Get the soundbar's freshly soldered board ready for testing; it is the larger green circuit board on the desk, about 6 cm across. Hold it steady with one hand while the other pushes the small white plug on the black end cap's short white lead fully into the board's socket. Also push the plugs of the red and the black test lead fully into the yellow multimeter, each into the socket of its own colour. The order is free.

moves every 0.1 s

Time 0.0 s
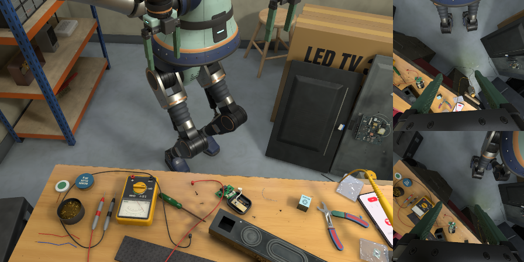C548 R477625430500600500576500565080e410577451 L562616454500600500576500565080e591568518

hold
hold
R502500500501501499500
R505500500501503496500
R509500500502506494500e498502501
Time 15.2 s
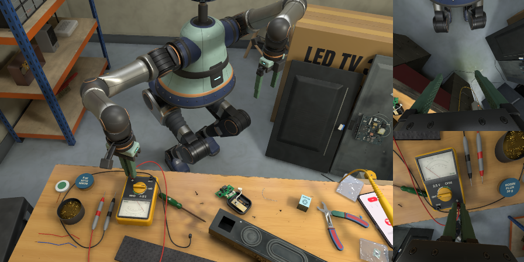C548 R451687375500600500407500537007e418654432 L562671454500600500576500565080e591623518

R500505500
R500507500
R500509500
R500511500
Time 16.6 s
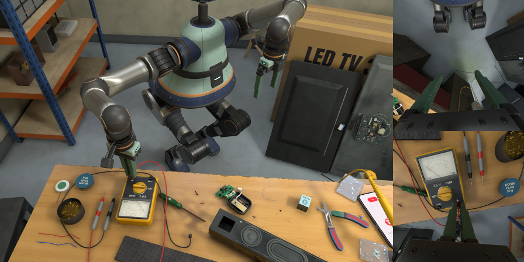C548 R451687375500600500407500537007e418654432 L562671454500600500576500565080e591623518

R501504501
R500506501
R500507501
R500508501
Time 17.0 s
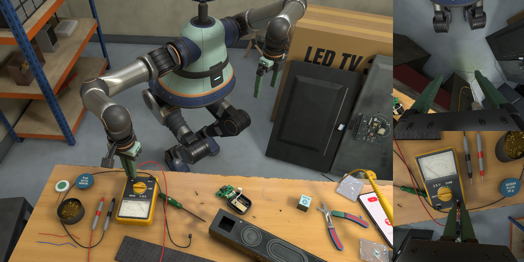C548 R451687375500600499407500537007e418654433 L562671454500600500576500565080e591623518

R500510501
R500511501
R500512501
R500511500
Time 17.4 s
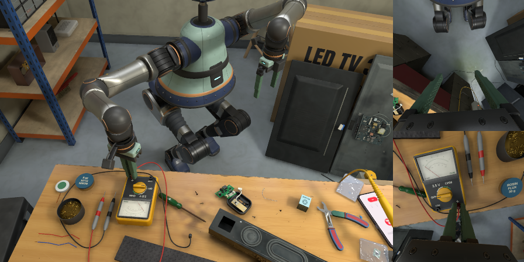C548 R451688375500600499407500537007e418655433 L562671454500600500576500565080e591623518

R500501499500500500500
R500501500501500500500
hold
hold
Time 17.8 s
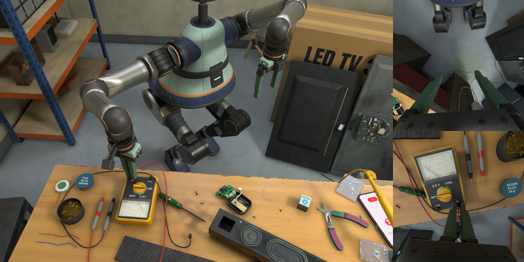C548 R451688375500600499407500537007e418655433 L562671454500600500576500565080e591623518

hold
hold
R500501501501500499516
hold
hold
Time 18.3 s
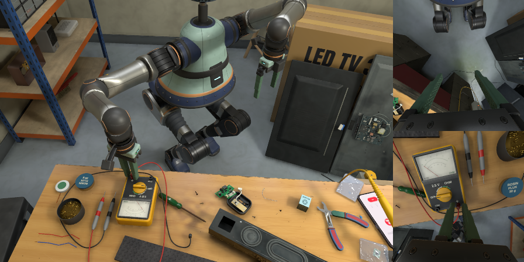C548 R451689375500600500407500537022e418655433 L562671454500600500576500565080e591623518

hold
hold
hold
R501494500
R501488500
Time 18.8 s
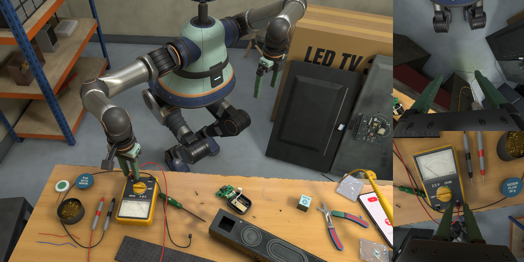C548 R451688375500600500407500537023e418655432 L562671454500600500576500565080e591623518

R500485500
R499486500
R500491500
hold
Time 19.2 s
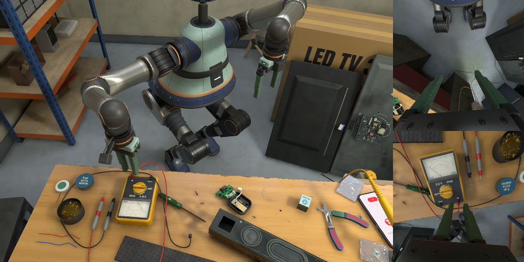C548 R451682375500600500407500537023e419652432 L562671454500600500576500565080e591623518

hold
hold
R501498499500504499500
R503495497500510498500
